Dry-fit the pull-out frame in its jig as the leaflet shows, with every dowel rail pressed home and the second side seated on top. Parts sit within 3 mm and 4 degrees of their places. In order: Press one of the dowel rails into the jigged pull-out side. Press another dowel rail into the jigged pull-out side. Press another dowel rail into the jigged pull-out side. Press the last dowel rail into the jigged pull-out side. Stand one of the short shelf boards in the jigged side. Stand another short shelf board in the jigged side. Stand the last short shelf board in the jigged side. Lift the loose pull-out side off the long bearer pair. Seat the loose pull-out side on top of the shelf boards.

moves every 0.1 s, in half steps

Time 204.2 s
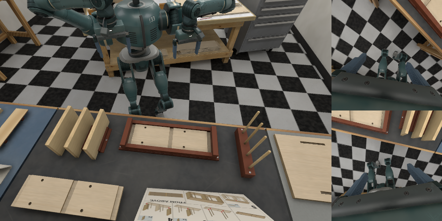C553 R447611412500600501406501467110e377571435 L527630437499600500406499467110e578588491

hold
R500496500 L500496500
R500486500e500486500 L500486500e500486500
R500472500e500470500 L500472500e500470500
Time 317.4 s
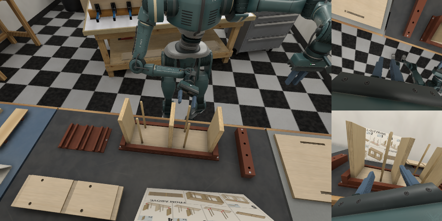C553 R526666382487508401412454508072e461655449 L634623381500600499400500503020e663576450

R406500511511504537500e420472511
R406500511512504536500e421466512
R408500512512504536500e424462512
R408498512512504536500e427458513
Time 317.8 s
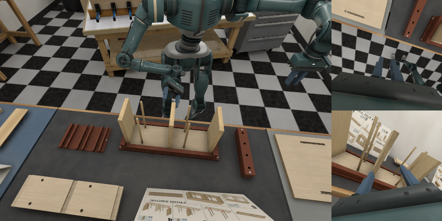C553 R505665385482513402428430504072e444648451 L634623381500600499400500503020e663576450

R407498510512504536500e428454514
R407498510511504534500e432448516
R408498512511502534500e435444517
R408500512512502536500e439442519
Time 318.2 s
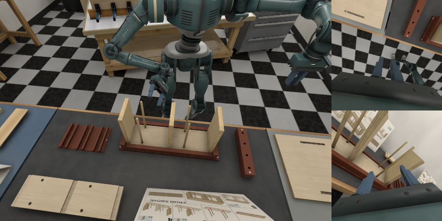C553 R485665387477516404450414498072e428636455 L634623381500600499400500503020e663576450

R408500512512504536500e445440520
R407498513512504536500e450436520
R407498513512504536500e455434519
R410498511511502534500
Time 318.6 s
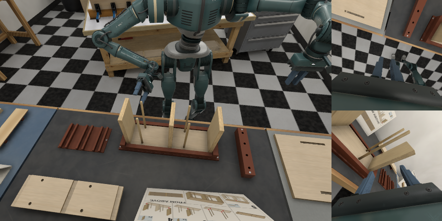C553 R464664390471517406475404490072e417622459 L634623381500600499400500503020e663576450

R417498510511502532500
R429498509511504527500
R452498506506502518500
R471498505503502510500
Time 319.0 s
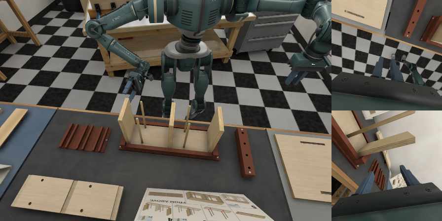C553 R451664392467518407492402484072e411611463 L634623381500600499400500503020e663576450

R484500502502502506500
hold
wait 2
B500499500
B500496502
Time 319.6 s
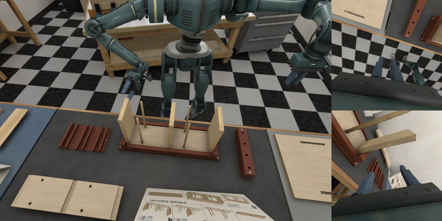C553 R449664392466518408494402484072e411610463 L634623381500600499400500503020e663576450

B500493504
R500500500 B499489505
B499485507
B500482509
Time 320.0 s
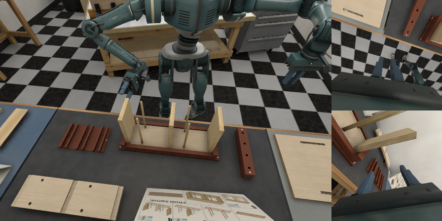C553 R447664390467518407494402484072e407610461 L632623382500600499400500501020e659576452

B500479510
B499475511
B499472513
B499470515
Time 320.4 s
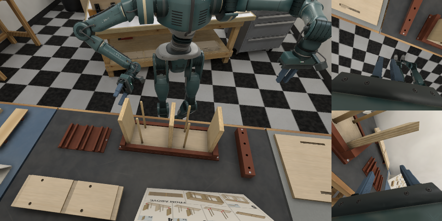C553 R440664386470518406494402483072e397610455 L625623385500600499400500498020e650576455

B499468516
B499466516
B500465517
B500464518
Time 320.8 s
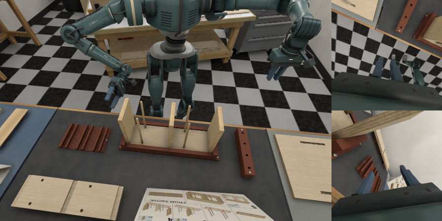C553 R431664380475518405495402483072e385610447 L616623388500600499400500493020e637576460

B499463518
B499462518
B499462518
B499462518
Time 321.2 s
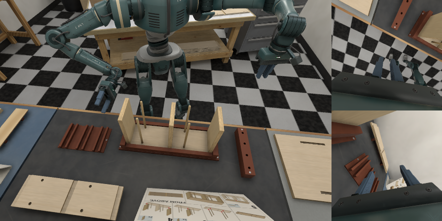C553 R421664372481518403496402483072e371610437 L605623391500600499401500487020e622576464

B499463518
B499464518
B499466517
B500468515
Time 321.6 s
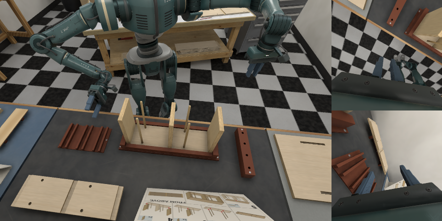C553 R412664365486518403497402483072e359610426 L595623393500600499402500482020e608576467

B500470514
B499472514
B499474513
B499477511
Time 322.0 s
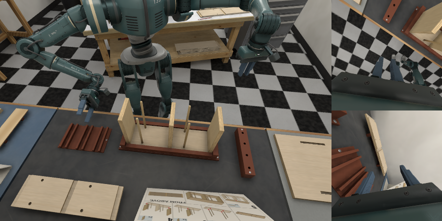C553 R405664358490518402498402483072e350610418 L586623394500600499403500478020e597576469

B499481509
B500484507
B500488506
B500492504
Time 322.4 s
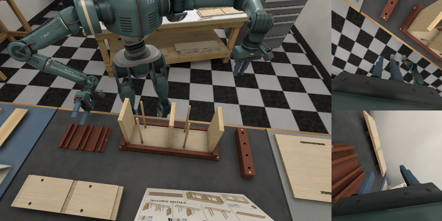C553 R401664355492518402498402483072e344610412 L582623395500600499403500475020e590576469

B500495502
hold
hold
hold
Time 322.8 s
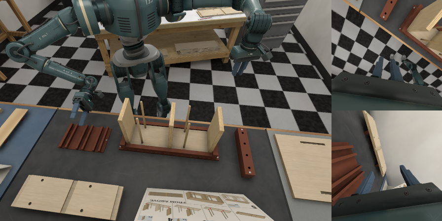C553 R400664354493518402498402482072e343610411 L581623395500600499403500475020e589576469

R504502492
R509508478
R520514460
R528520444500502500500
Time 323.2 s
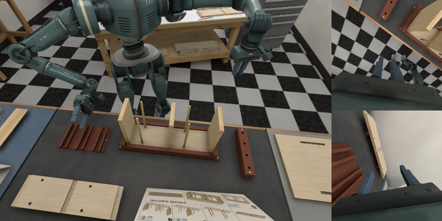C553 R403665349493517402498402483072e345613410 L581623395500600499403500475020e589576469

R534526426
R539530415500502500500
R541530411500502500500
R539530413e553540467
